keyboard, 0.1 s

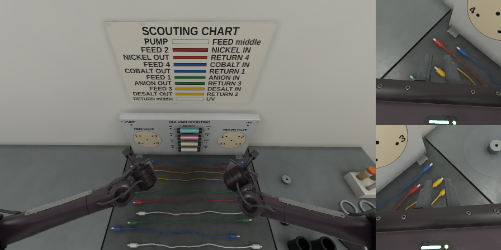R 241 647 331, 42 73 54, 79 0 -62, 21. L -222 648 334, -40 75 53, 80 0 60, 20. Base. Head 0 48. Camera 779, 0 74 67, 100 0 0

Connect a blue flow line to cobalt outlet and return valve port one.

R> d3 f6 w13 i3 e3 L> d4 f6 w12 q3 z3
